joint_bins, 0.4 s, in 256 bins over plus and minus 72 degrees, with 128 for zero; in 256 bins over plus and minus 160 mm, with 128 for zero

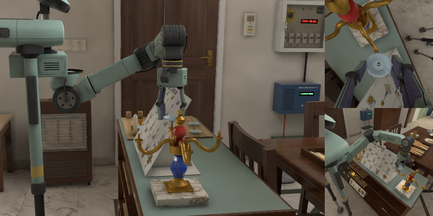R joints 5 116 78 87 64 101 28, 527 -418 226, 0 -2 -100, -82 58 -1, 54. Torso joints 617. Base. Camera 139 -1622 515, 28 94 -21, 96 -28 2

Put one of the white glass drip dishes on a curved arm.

128 127 129 130 129 127 127 94 128 128 128 128
